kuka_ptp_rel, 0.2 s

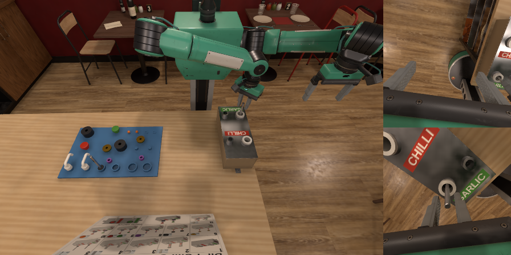R joints 119 -5 -102 98 -63 73 -44, 407 161 184, 0 0 -100, -64 -76 0, 26. L joints 118 67 -91 104 -72 111 -139, 502 401 316, 0 0 -100, 0 -100 0, 110. Torso joints 604. Base. Camera 987 -64 758, -62 -1 -79, -1 100 -1

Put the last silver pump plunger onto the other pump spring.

R: PTP_REL {A1 0.14, A2 0.05, A3 0.15, A4 0.06, A5 0.12, A6 0.11, A7 0.05}
